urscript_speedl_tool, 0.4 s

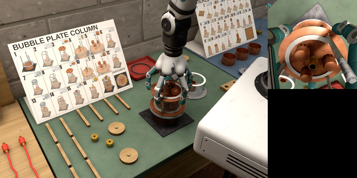R 125 550 728, 0 100 0, -56 1 83, 123, tips 0 -69 147, 65 -22 147, 42 56 147, -41 56 147, -64 -22 147. Base. Camera 679, 0 60 80, 100 0 0

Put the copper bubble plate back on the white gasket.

speedl(in_tool([-0.001, 0.002, 0.002, 0.00, 0.00, 0.00]), a=5)
rq_move(40)
set_thumb([0.000, -0.030, -0.001])
set_index([0.040, -0.010, -0.002])
set_middle([0.019, 0.027, 0.000])
set_ring([-0.018, 0.027, -0.001])
set_little([-0.039, -0.009, 0.000])
set_base([0.000, 0.000, 0.000])
